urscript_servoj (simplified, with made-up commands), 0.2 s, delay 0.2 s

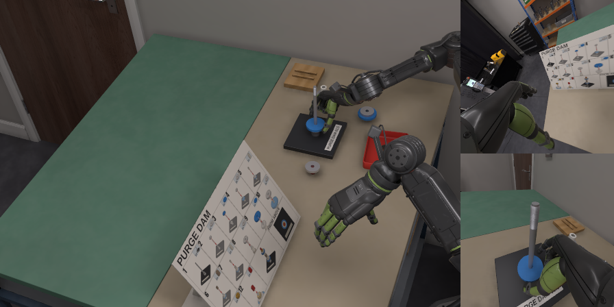R joints 98 107 -105 119 41 -65 115, 385 -568 68, 49 9 -87, 18 -98 0, 48, tips 15 2 124, 15 86 125, 6 44 66, -10 42 58, -22 41 52. L joints 114 21 -70 80 -105 103 -125, 525 75 364, 0 0 -100, -100 0 0, 96, tips 15 12 123, 21 -106 124, 4 -106 125, -13 -107 122, -28 -104 102. Torso joints 394. Base. Camera 838 887 1459, -8 -71 -70, -97 21 -10
right: servoj([1.7108, 1.8675, -1.8255, 2.0840, 0.7142, -1.1281, 2.0071])
right: rq_move(128)
right: set_thumb([0.015, 0.002, 0.124])
right: set_index([0.015, 0.086, 0.125])
right: set_middle([0.006, 0.044, 0.066])
right: set_ring([-0.010, 0.042, 0.058])
right: set_little([-0.022, 0.041, 0.052])
left: servoj([1.9973, 0.3704, -1.2197, 1.3995, -1.8239, 1.7964, -2.1776])
left: rq_move(0)
left: set_thumb([0.015, 0.012, 0.123])
left: set_index([0.021, -0.106, 0.124])
left: set_middle([0.004, -0.106, 0.125])
left: set_ring([-0.013, -0.107, 0.122])
left: set_little([-0.028, -0.104, 0.102])
set_torso([0.394])
set_base([0.000, 0.000, 0.0000])

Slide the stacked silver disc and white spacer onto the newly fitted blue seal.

right: servoj([1.7800, 2.0648, -1.7219, 2.1471, 0.8433, -1.1637, 1.7707])
right: rq_move(135)
right: set_thumb([0.015, 0.006, 0.124])
right: set_index([0.015, 0.088, 0.125])
right: set_middle([0.006, 0.044, 0.074])
right: set_ring([-0.010, 0.041, 0.062])
right: set_little([-0.021, 0.039, 0.058])
left: servoj([1.9862, 0.3764, -1.2229, 1.4151, -1.8280, 1.7903, -2.1690])
set_torso([0.400])
